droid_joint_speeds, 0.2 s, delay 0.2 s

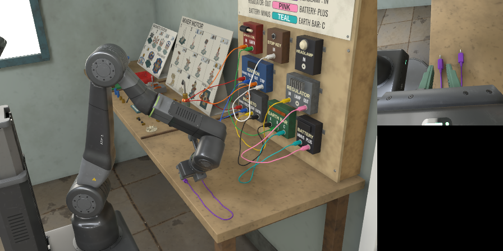R joints 26 23 97 39 87 -130, 379 -59 841, -3 71 -70, 100 4 0, 26. Torso joints 261. Base. Camera -46 -1096 1541, 36 83 -42, 91 -42 -6

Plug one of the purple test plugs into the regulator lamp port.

[-0.11, 0.00, 0.15, 0.03, -0.24, 0.01, 0.76, 0.000, 0.000, 0.000, 0.00]
